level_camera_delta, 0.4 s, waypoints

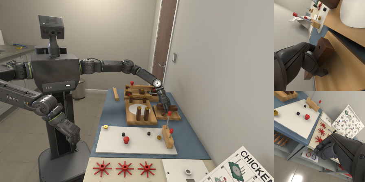R -235 507 530, 0 100 0, 99 0 -13, 0, tips 12 36 103, 20 42 105, 5 43 105, -9 35 51, -18 34 46. L 271 572 989, 41 91 -5, -10 9 99, 55, tips 12 -5 104, 20 -71 105, 5 -73 105, -9 -34 52, -18 -33 46. Base. Camera 1469, 4 41 91, 100 -10 0

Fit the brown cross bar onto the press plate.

R500500500t501503500i499498499m500499500r500500500l500500500 L500501500500500500502t503501500i500499500m500500500r500500504l501500503 B500500500
